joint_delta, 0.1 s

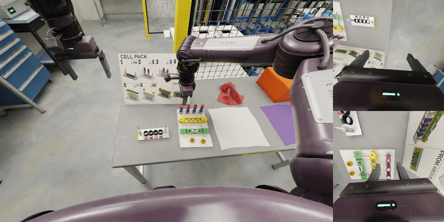R joints 108 21 -122 77 -68 21 56, 572 -141 126, 0 0 -100, 100 1 0, 46. L joints 143 26 -136 86 -79 46 135, 530 226 344, 0 0 -100, 0 100 0, 110. Torso joints 771. Base. Head -6 53. Camera 131 -7 623, 60 -6 -80, -10 -100 0

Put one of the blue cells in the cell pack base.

R499498493499508502502500 B500500500
